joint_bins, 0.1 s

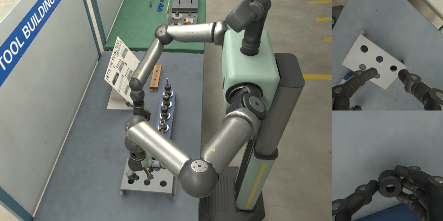R joints 85 15 -127 75 -50 4 -93, 555 -123 53, 0 1 -100, -40 -92 -1, 33, tips 0 -23 144, 23 19 145, 0 28 147, -23 19 145. L joints 121 64 -122 118 -80 9 -7, 453 351 315, 1 0 -100, 85 52 1, 32, tips 0 26 145, 23 -103 129, 0 -24 146, -23 -102 129. Torso joints 896. Base. Camera 259 891 1346, 9 -65 -75, -99 -9 -5

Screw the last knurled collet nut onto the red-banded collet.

138 131 130 141 123 130 103 38 128 128 128 128 127 128 128 127 128 128 127 128 128 128 128 128 128 128 128 65 128 128 128 128 128 128 128 128 128 128 128 128 128 128 128 128
